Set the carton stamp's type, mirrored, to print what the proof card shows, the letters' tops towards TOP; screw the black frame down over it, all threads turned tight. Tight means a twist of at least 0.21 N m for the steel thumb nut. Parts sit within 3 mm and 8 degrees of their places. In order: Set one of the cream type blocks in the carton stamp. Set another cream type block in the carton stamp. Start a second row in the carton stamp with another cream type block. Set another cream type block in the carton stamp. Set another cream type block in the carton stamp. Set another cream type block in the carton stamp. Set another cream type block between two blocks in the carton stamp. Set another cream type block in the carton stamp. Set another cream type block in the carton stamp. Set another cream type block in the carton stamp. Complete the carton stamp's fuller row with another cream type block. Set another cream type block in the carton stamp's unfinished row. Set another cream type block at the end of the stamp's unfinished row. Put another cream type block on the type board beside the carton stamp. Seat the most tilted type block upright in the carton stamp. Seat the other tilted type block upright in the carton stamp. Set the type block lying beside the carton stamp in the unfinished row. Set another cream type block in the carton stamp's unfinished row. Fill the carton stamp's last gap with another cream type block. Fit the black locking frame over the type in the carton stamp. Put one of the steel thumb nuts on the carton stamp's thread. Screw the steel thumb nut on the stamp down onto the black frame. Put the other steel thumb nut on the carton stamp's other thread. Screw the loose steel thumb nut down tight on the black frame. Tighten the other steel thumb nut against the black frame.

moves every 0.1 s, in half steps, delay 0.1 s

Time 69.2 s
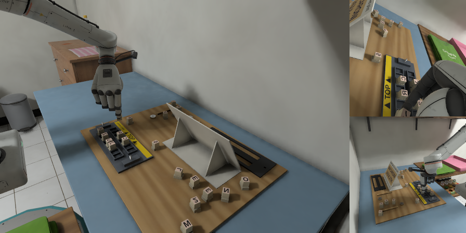C530 R445608436502600499506499400007t522545676i523582678m509564589r485560580l469559572e369501406

R470500462499566504500
R472500463499564502500
R472502463499564502500
R471500465501566503500
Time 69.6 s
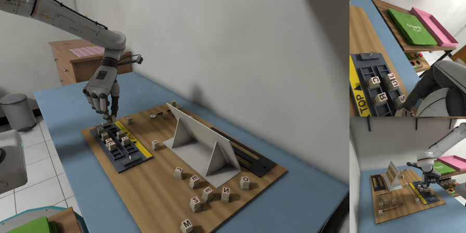C530 R439609428502600498458499409007t522545676i523582678m509564589r485560580l469559572e373502404

R471500465501564503500
R473500466501560503500
R479506472501548503500
R486512482499530502500
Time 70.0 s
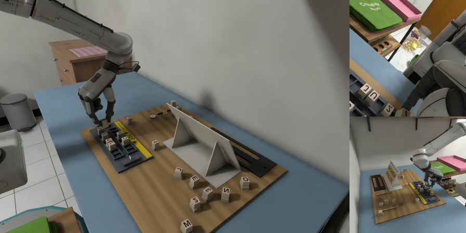C530 R434609421501600499423500436007t522545676i523582678m509564589r485560580l469559572e375502400

R491512490499514502500
hold
hold
R497514501500502500500
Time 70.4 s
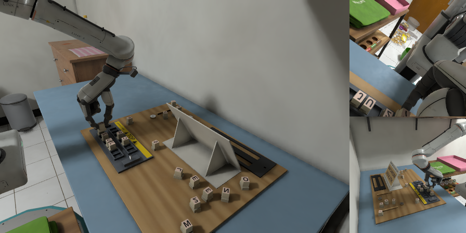C530 R433611420500600498420499441007t522545676i523582678m509564589r485560580l469559572e376502399

R497528501500504500500
R498532499
R499526497
R498522499
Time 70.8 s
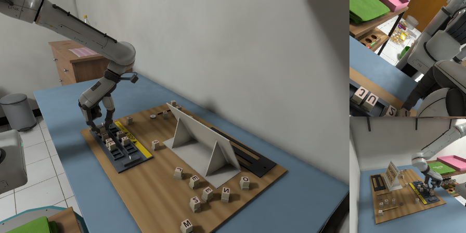C530 R432617421500600498419499442007t522545676i523582678m509564589r485560580l469559572e378504401

R498516499
R498512499
R499508497
hold
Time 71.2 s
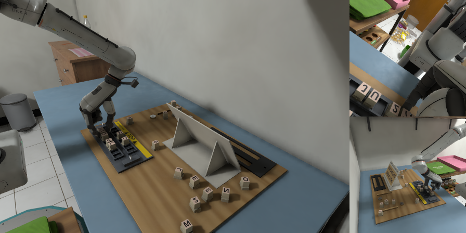C530 R432621421500600498419499442007t522545676i523582678m509564589r485560580l469559572e380504401

hold
R498500499t501509498i501491498
R498500499500502500500t500503499i500497499
Rt500499500i500501500
Rt500499500i500501500
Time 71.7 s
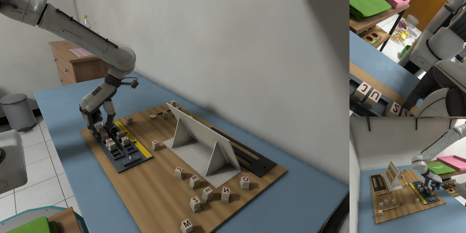C530 R432621421500600498418499443008t522545676i523583678m509564589r485560580l469559572e380504401

Rt500498500i500502500
Rt500498500i500502500
Rt500494500i499508500m500499502r500499502l500499502
Rt500490500i499513500m500500503r501496504
Rt500491500i499513500m500498510r500498508l501497507
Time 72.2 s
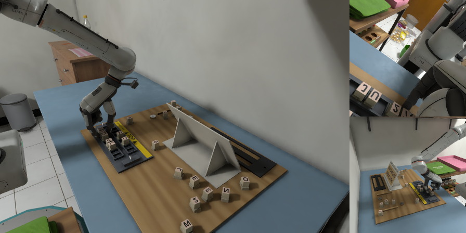C530 R432621421500600498418499443015t521540676i522589678m509564590r486560581l469559573e380504401

Rt500496500m500499506r500499506l501498504
Rt500499500m500499509r500500504l501498508
Rm500500508r500500503
R500494500r500500503l501499506
